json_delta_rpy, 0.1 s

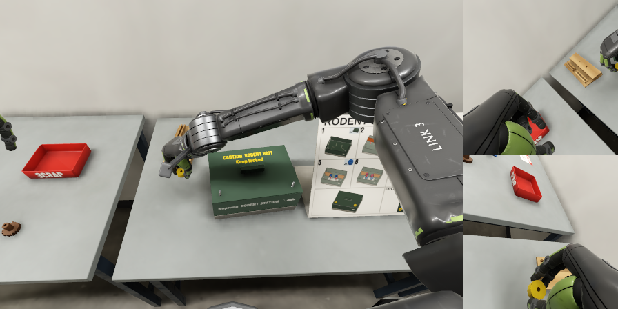R 492 49 126, 2 0 -100, 75 66 1, 19, tips 14 27 125, 24 61 126, 6 61 125, -10 41 57, -22 42 51. L 433 331 334, 0 0 -100, -94 34 0, 11, tips 15 -29 124, 15 -65 126, 6 -44 74, -10 -40 66, -21 -39 59. Base. Camera 100 -13 628, 64 -13 -76, -20 -98 0

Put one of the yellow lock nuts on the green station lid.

{"right": {"position": {"x": -12.6, "y": -15.4, "z": 13.6}, "rotation": {"roll": 0.0, "pitch": -0.2, "yaw": 2.9}, "grip": 0.04, "middle": {"middle_x": 0.3, "middle_y": -0.9, "middle_z": 0.2}, "ring": {"ring_x": 0.1, "ring_y": 1.3, "ring_z": -0.9}}}
